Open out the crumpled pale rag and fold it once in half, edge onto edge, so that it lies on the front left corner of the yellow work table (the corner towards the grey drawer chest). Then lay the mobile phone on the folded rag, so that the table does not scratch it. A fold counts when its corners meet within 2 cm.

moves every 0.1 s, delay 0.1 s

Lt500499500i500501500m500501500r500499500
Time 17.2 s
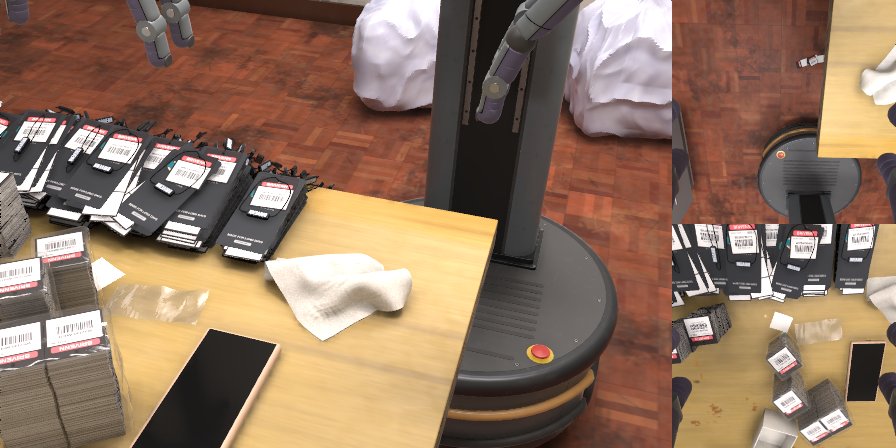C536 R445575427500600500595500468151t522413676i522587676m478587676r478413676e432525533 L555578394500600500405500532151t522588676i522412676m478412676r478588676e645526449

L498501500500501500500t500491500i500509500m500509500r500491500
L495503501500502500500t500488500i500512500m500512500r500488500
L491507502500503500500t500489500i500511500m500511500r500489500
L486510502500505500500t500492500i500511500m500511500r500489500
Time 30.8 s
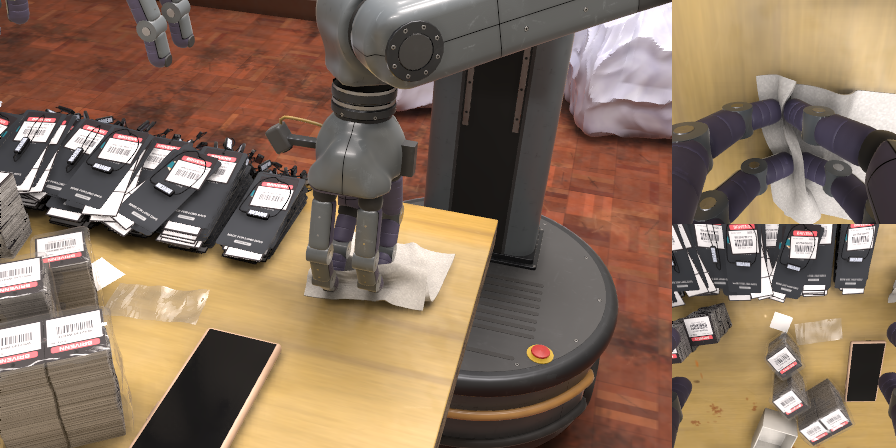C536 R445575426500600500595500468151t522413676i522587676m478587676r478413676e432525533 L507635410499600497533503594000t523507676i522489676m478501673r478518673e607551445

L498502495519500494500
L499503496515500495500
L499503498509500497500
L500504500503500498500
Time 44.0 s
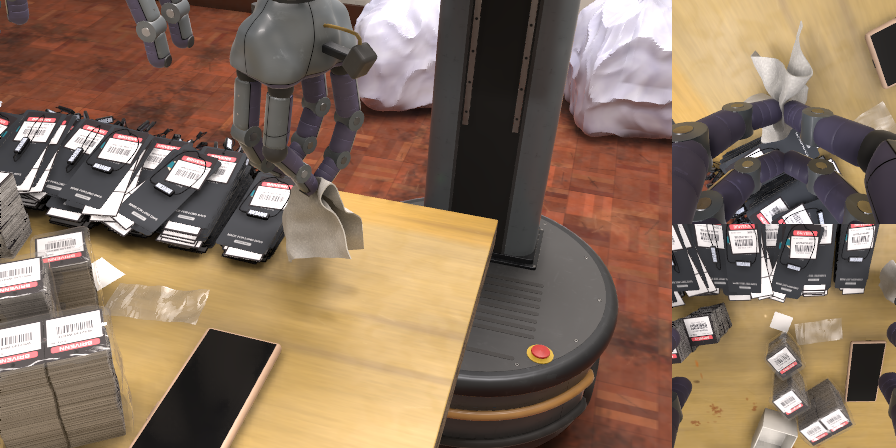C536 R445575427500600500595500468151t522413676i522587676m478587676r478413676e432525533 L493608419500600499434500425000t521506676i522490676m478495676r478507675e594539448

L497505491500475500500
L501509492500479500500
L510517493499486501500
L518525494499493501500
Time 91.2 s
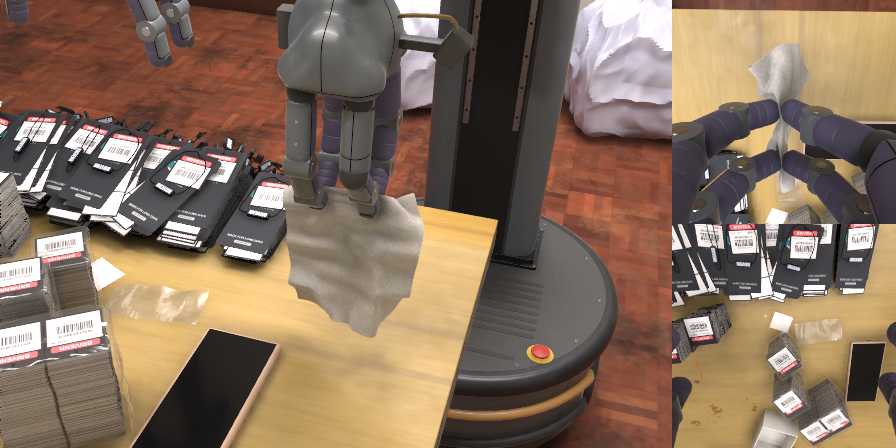C536 R445575427500600500595500468151t522413676i522587676m478587676r478413676e432524533 L504597392501600500467501406000t523506675i522488675m478490676r478507676e594535448

hold
hold
hold
hold
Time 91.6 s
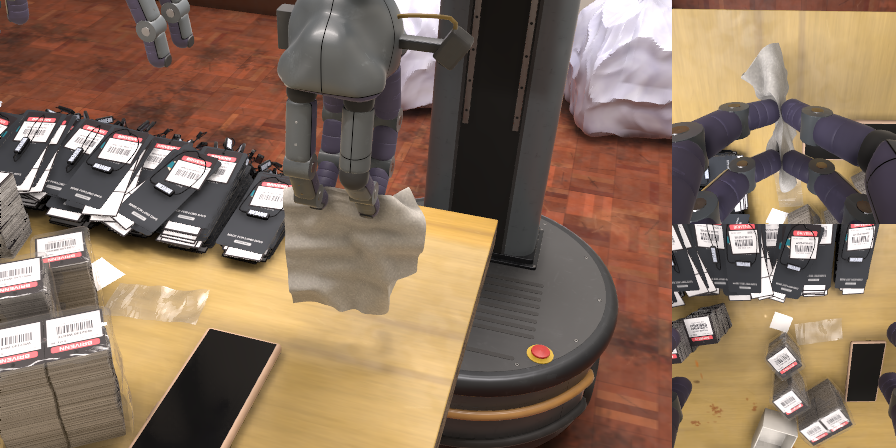C536 R445575427500600500595500468151t522413676i522587676m478587676r478413676e432524533 L504597392501600500467501406000t523506675i522488675m478490676r478507676e594535448

hold
hold
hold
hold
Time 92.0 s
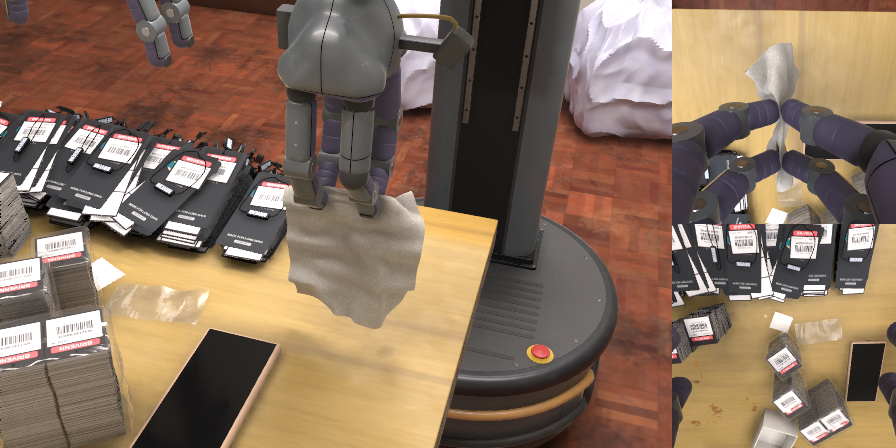C536 R445575427500600500595500468151t522413676i522587676m478587676r478413676e432524533 L504597392501600500467501406000t523506675i522488675m478490676r478507676e593535448

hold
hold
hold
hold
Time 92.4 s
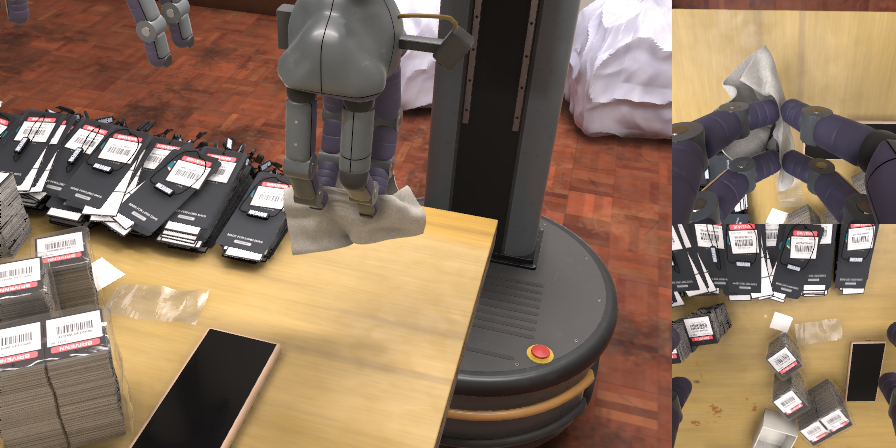C536 R445575427500600500595500468151t522413676i522587676m478587676r478413676e432524533 L504597392501600500467501406000t523506675i522488676m478490676r478507676e593535448

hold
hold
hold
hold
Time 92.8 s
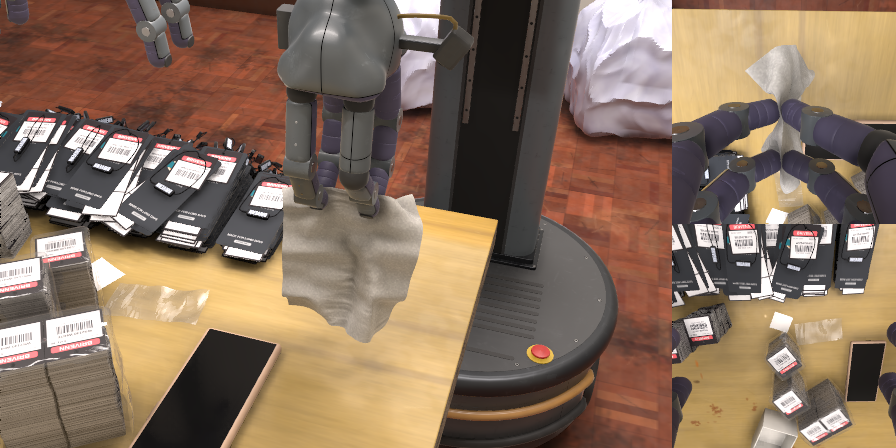C536 R445575427500600500595500468151t522413676i522587676m478587676r478413676e432524533 L504597392501600500467501406000t523506675i522488675m478490676r478507676e594535448

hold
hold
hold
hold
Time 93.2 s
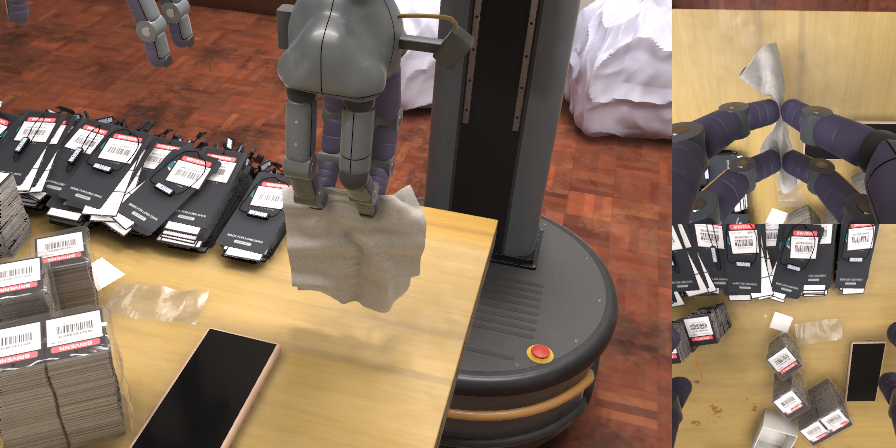C536 R445575427500600500595500468151t522413676i522587676m478587676r478413676e432524533 L504597392501600500467501406000t523506675i522488675m478490676r478507676e594535448

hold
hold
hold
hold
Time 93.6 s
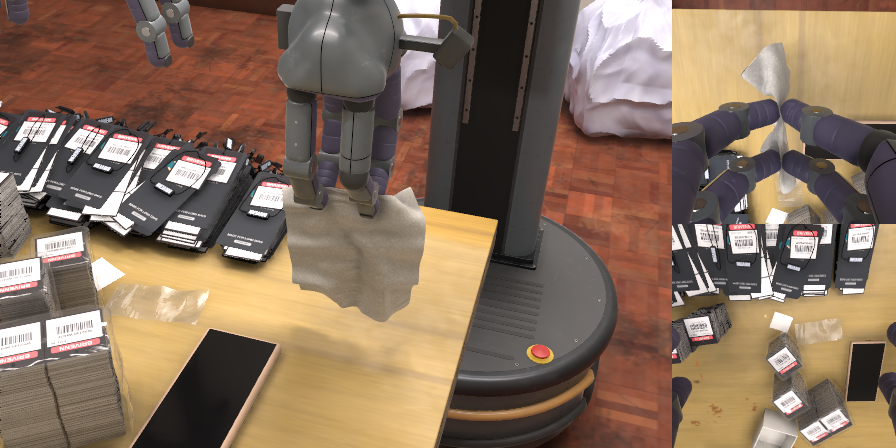C536 R445575427500600500595500468151t522413676i522587676m478587676r478413676e432524533 L504597392501600500467501406000t523506675i522488675m478490676r478507676e594535448

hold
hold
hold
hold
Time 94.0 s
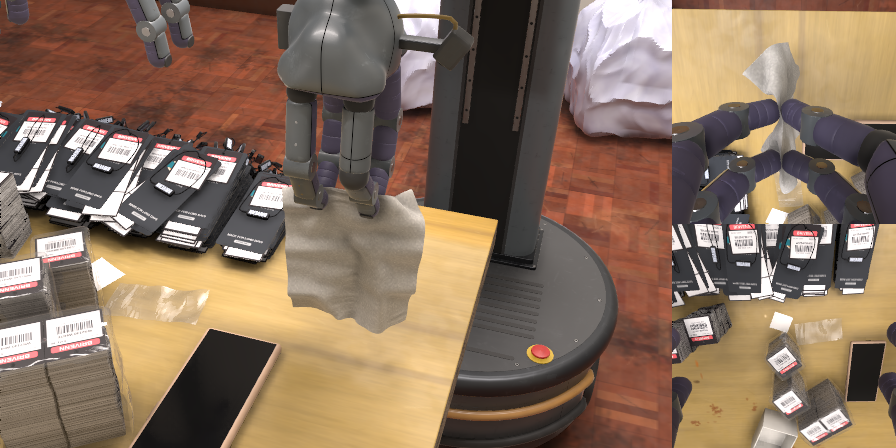C536 R445575427500600500595500468151t522413676i522587676m478587676r478413676e432524533 L504597392501600500467501406000t523506675i522488675m478490676r478507676e594535448

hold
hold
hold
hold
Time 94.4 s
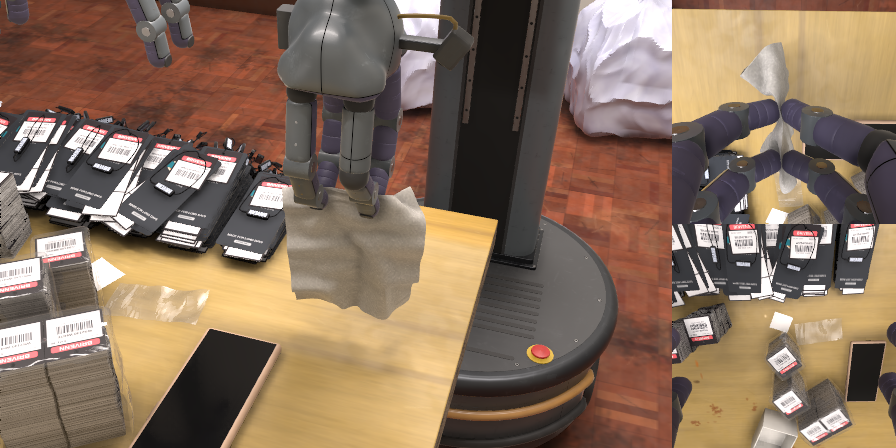C536 R445575427500600500595500468151t522413676i522587676m478587676r478413676e432524533 L504597392501600500467501406000t523506675i522488675m478490676r478507676e594535448

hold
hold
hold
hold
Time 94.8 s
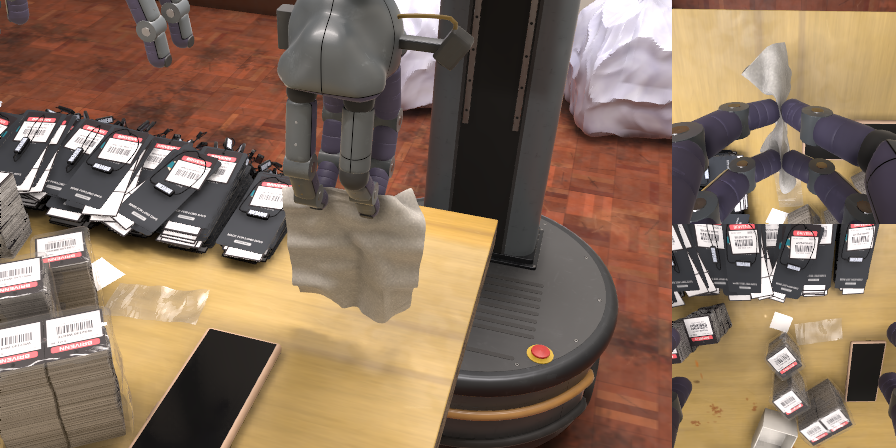C536 R445575427500600500595500468151t522413676i522587676m478587676r478413676e432524533 L504597392501600500467501406000t523506675i522488676m478490676r478507676e594535448

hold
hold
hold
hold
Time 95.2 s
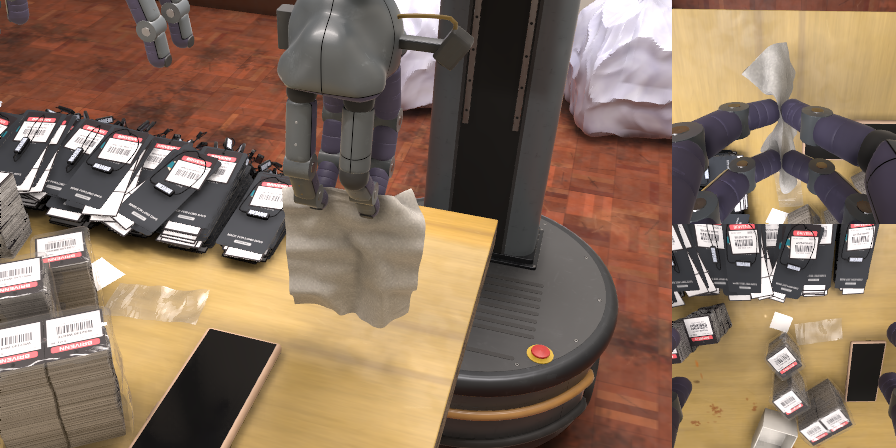C536 R445575427500600500595500468151t522413676i522587676m478587676r478413676e432524533 L504597392501600500467501406000t523506675i522488675m478490676r478507676e594535448

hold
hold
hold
L501509501503500499500
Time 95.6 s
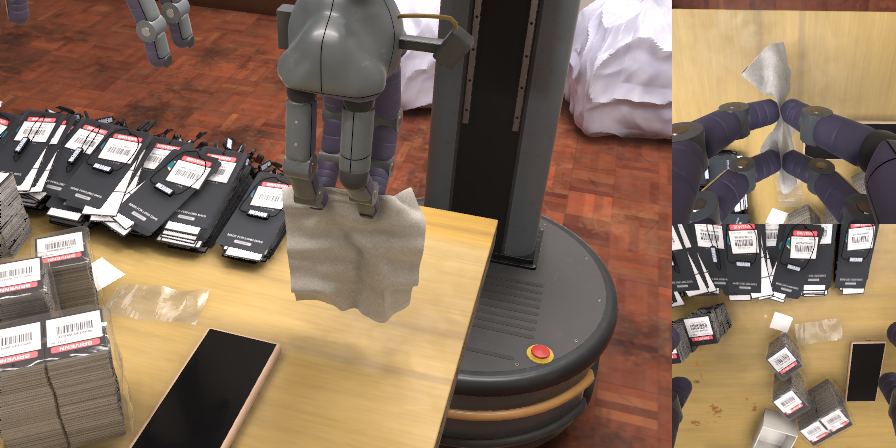C536 R445575427500600500595500468151t522413676i522587676m478587676r478413676e432524533 L504597392501600500467501406000t523506675i522488676m478490676r478507676e594535448

L502518504507500498500
L504527513510500497500
L507531521511499496500
L509532528511500496500
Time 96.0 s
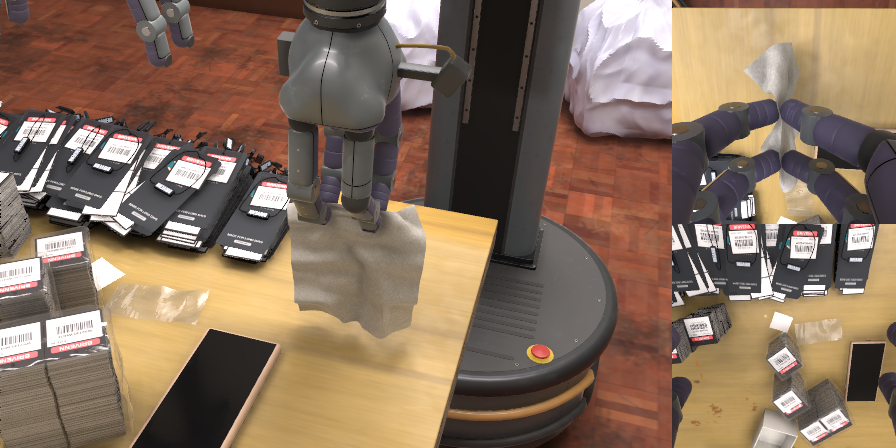C536 R445575426500600500595500468151t522413676i522587676m478587676r478413676e432524533 L505606397504599512468512406000t523506675i522488676m478490676r478507676e590542449

L511531531511500496500
L511531532511500497500
L511530530511500497500
L510528528511500496500
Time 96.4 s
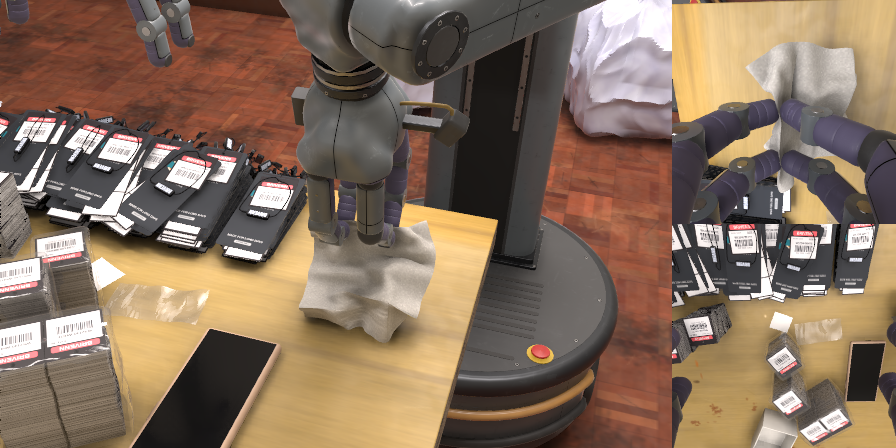C536 R445574427500600500595500468151t522413676i522587676m478587676r478413676e432524533 L510619410509596527469529409000t523506675i522488676m478490676r478507676e594550448

L508527524510500496500
L505524516
L503521507500500500500
L502516503493500503500
